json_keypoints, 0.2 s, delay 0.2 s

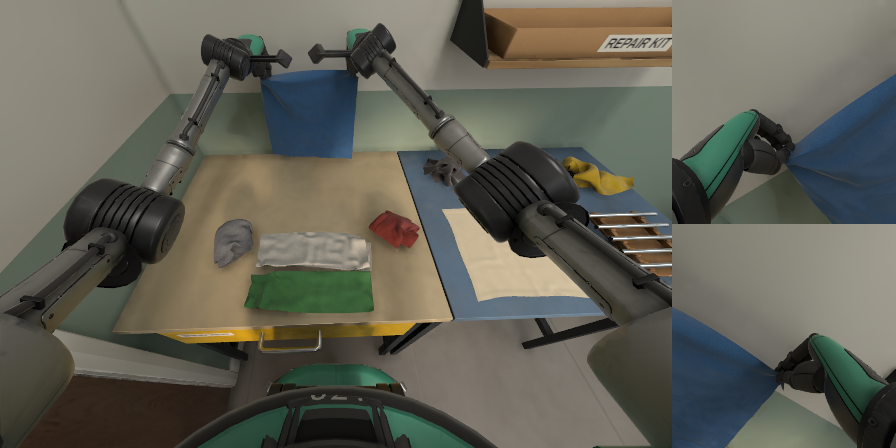R 814 -42 1081, 60 3 -80, 80 3 60, 0, tips 14 46 125, 22 53 126, 3 51 125, -13 47 122, -27 49 109. L 820 193 1069, 60 2 -80, -80 -2 -60, 0, tips 14 -48 121, 24 -52 125, 4 -56 126, -13 -49 122, -28 -51 109. Base. Head 0 46. Camera 127 0 1303, 61 0 -79, 0 -100 0
{"right": {"points": [741.1, -45.5, 1176.2, 805.6, -42.7, 1074.6, 821.5, -42.1, 1086.6], "thumb": [14.3, 45.7, 124.8], "index": [21.7, 52.8, 126.4], "middle": [3.5, 50.9, 125.0], "ring": [-12.7, 46.7, 122.0], "little": [-27.2, 49.3, 108.7]}, "left": {"points": [748.2, 190.7, 1164.7, 812.3, 192.7, 1062.8, 828.3, 193.1, 1074.8], "thumb": [14.3, -47.7, 121.0], "index": [24.5, -52.1, 124.9], "middle": [4.3, -56.1, 125.6], "ring": [-12.7, -49.3, 121.9], "little": [-27.8, -51.0, 109.4]}, "base": [0.0, 0.0, 0.000], "head": [0.000, 0.803]}

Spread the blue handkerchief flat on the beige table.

{"right": {"points": [751.9, -45.7, 1158.9, 816.5, -42.9, 1057.3, 832.4, -42.4, 1069.4], "thumb": [19.0, 79.3, 107.8], "index": [18.6, 31.8, 117.3], "middle": [4.6, 42.6, 120.8]}, "left": {"points": [744.8, 191.9, 1145.6, 808.9, 193.9, 1043.7, 824.9, 194.3, 1055.7], "thumb": [19.0, -68.1, 110.0], "index": [20.0, -38.0, 117.8], "middle": [4.6, -46.9, 121.3], "ring": [-12.7, -50.1, 121.9]}, "base": [0.0, 0.1, 0.000]}
